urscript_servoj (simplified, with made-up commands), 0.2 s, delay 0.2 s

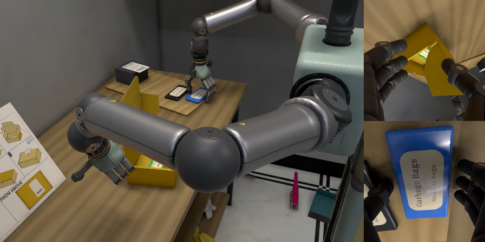R joints 108 53 -128 87 -68 12 -45, 550 -416 28, -1 0 -100, -97 22 1, 83, tips 0 -51 145, 23 50 146, 0 50 147, -23 50 146. L joints 120 65 -122 96 -57 37 -79, 557 305 172, 11 -57 -82, 85 -37 38, 45, tips 0 32 145, 23 -30 147, 0 -30 147, -23 -30 147. Torso joints 687. Base. Camera 108 959 799, 30 -79 -54, -94 -35 -2
right: servoj([1.8887, 0.9254, -2.2255, 1.5128, -1.1883, 0.2174, -0.7793])
right: rq_move(87)
right: set_thumb([0.000, -0.051, 0.145])
right: set_index([0.023, 0.050, 0.146])
right: set_middle([0.000, 0.050, 0.147])
right: set_ring([-0.023, 0.050, 0.146])
left: servoj([2.0903, 1.1370, -2.1265, 1.6754, -0.9936, 0.6417, -1.3875])
left: rq_move(165)
left: set_thumb([0.000, 0.032, 0.145])
left: set_index([0.023, -0.030, 0.147])
left: set_middle([0.000, -0.030, 0.147])
left: set_ring([-0.023, -0.030, 0.147])
set_torso([0.687])
set_base([0.000, 0.000, 0.0000])

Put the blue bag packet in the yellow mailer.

right: servoj([1.8828, 0.9165, -2.2279, 1.4971, -1.1927, 0.2331, -0.7874])
right: rq_move(126)
right: set_thumb([0.000, -0.040, 0.145])
right: set_index([0.023, 0.041, 0.146])
right: set_middle([0.000, 0.041, 0.147])
right: set_ring([-0.023, 0.041, 0.146])
left: servoj([2.0915, 1.1371, -2.1261, 1.6764, -0.9948, 0.6417, -1.3868])
